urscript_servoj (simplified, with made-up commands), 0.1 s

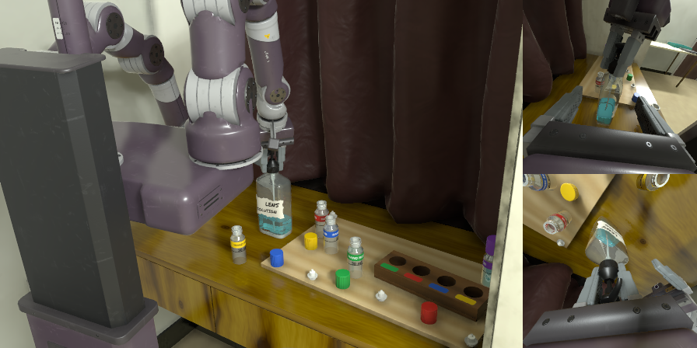R joints -11 7 69 84 56 9 -82, 412 -90 190, 22 18 -96, -63 78 0, 30. L joints 2 61 51 48 -105 -80 -161, 424 -10 167, -15 -96 -25, -99 15 0, 94. Torso joints 820. Base. Camera -734 -704 770, 79 44 -42, 46 -88 -6
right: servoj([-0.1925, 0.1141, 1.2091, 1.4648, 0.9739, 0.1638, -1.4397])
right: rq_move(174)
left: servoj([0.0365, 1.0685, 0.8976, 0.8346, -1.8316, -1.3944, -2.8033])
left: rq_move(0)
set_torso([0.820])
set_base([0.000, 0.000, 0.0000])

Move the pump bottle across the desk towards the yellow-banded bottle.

right: servoj([-0.1923, 0.1113, 1.2497, 1.4294, 0.9862, 0.1639, -1.4603])
right: rq_move(190)
left: servoj([0.0362, 1.0669, 0.8990, 0.8358, -1.8309, -1.3933, -2.8046])
set_base([0.000, 0.000, 0.0001])
